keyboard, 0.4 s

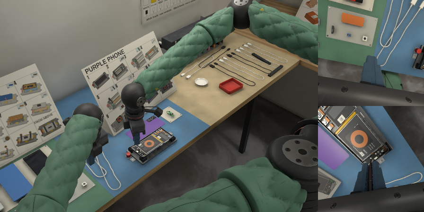R -87 916 914, 0 100 0, 28 0 -96, 9. L -226 852 754, -11 99 11, 72 0 69, 0. Base. Camera 994, 0 64 77, 100 0 0

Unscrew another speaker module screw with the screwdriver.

R> a1 r4 w1 e33 x8
